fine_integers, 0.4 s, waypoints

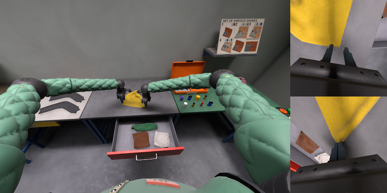R 770 -69 850, 0 0 -100, 90 -43 0, 1. L 835 154 863, 0 0 -100, -96 29 0, 34. Base. Head -5 44. Camera 150 -7 1580, 71 -6 -70, -9 -100 0
77013,-6918,84994,26523,16826,-80,128,83503,15417,86255,18646,-25263,-28,3401,0,0,0,-875,7670

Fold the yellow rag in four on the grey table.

77006,-6915,85008,26536,16827,-63,0,83500,15514,84562,18651,-25258,-24,3401,-2,-2,-2,-898,7686
